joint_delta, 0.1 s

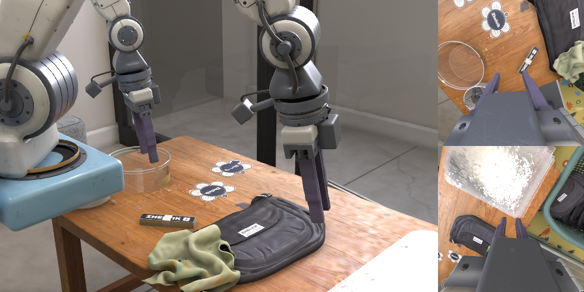R joints 50 21 125 11 23 9, 541 -473 647, 18 -10 -98, -92 -36 -13, 20. L joints -30 30 127 4 16 7, 597 -7 585, 9 -8 -99, -34 -94 4, 50. Torso joints 411. Camera -44 -890 1018, 64 68 -36, 72 -69 -2

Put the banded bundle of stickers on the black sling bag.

R458516523452425472500 L463526518432424491497
